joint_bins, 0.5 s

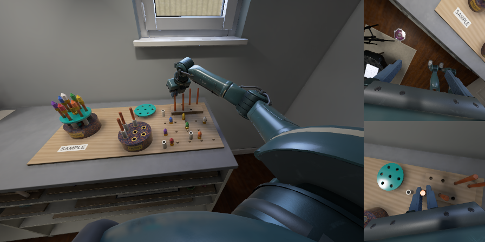R joints 71 43 -57 70 -122 73 21, 669 -344 144, 53 0 -85, -1 -100 0, 12. L joints -34 130 38 86 123 -90 21, 466 368 296, 0 0 -100, 0 -100 0, 110. Torso joints 403. Base. Head -32 40. Camera 102 -44 490, 65 -40 -65, -52 -85 0

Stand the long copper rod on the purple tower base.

140 127 130 130 131 143 129 0 128 128 128 128 128 128 128 255 128 128 128 128 128 128
